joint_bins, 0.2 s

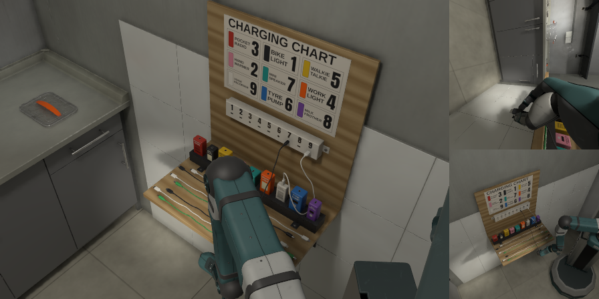R joints 70 75 116 -66 -55, 205 -456 804, -31 -60 -74, 87 -48 3, 1, tips 15 36 124, 16 58 125, 7 45 63. Torso joints 784. Base. Camera 149 328 1989, 4 -74 -67, -100 -5 0

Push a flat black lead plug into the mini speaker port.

126 116 140 128 129 0 128 128 128 128 128 128 128 128 128 128 128 128 128
